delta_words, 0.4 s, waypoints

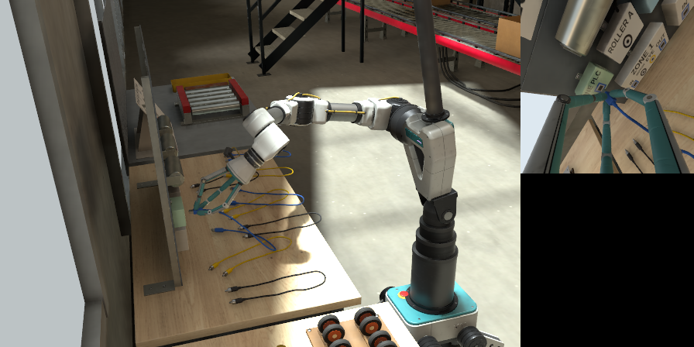R -230 773 1414, -78 60 -18, 58 80 14, 9, tips 0 -7 198, 12 5 199, -11 5 199. Base. Camera 986, -3 43 90, 100 7 0

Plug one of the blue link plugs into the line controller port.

R right 1 down 1 close 9t500505498i483495494m517494493 B499500500
